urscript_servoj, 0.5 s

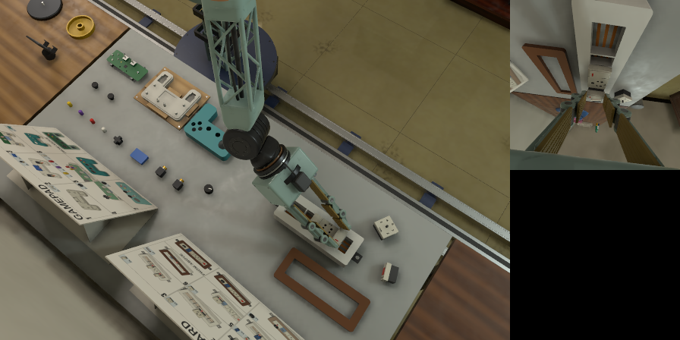R joints 44 65 92 117 37 27, 889 -581 84, 78 -1 -63, 1 100 0, 44. Torso joints 228. Base. Camera 925 -902 1124, -26 30 -92, 80 60 -3
servoj([0.7713, 1.1297, 1.6115, 2.0378, 0.6454, 0.4659])
rq_move(192)
set_torso([0.228])
set_base([0.000, 0.000, 0.0000])

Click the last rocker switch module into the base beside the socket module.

servoj([0.7709, 1.1427, 1.6064, 2.0491, 0.6485, 0.4534])
rq_move(204)
set_base([0.000, 0.000, 0.0001])
